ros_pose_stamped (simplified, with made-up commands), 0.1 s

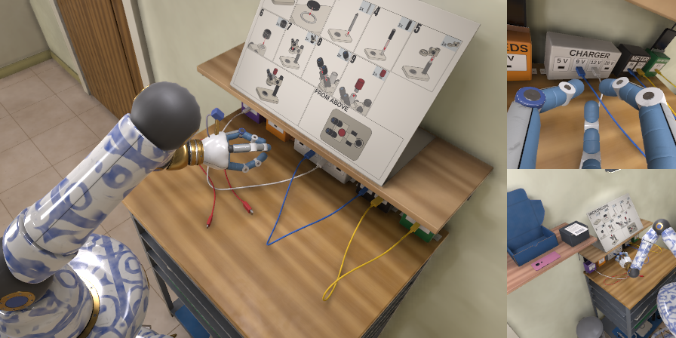R 577 172 970, 96 -18 -20, -22 -96 -18, 21, tips 0 -18 147, 16 9 146, -16 9 146. Camera 259 -422 1655, 30 60 -75, 90 -44 0
pose: {position: {x: 0.5767, y: 0.1725, z: 0.9705}, orientation: {x: 0.763, y: -0.141, z: 0.631, w: 0.000}}
gripper: {position: 0.0207}
thumb: {thumb_x: 0.0000, thumb_y: -0.0185, thumb_z: 0.1467}
index: {index_x: 0.0161, index_y: 0.0092, index_z: 0.1464}
middle: {middle_x: -0.0156, middle_y: 0.0092, middle_z: 0.1464}

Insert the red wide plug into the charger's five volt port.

pose: {position: {x: 0.5593, y: 0.1582, z: 0.9799}, orientation: {x: 0.758, y: -0.223, z: 0.613, w: -0.016}}
gripper: {position: 0.0217}
thumb: {thumb_x: 0.0000, thumb_y: -0.0189, thumb_z: 0.1466}
index: {index_x: 0.0157, index_y: 0.0088, index_z: 0.1462}
middle: {middle_x: -0.0152, middle_y: 0.0088, middle_z: 0.1461}
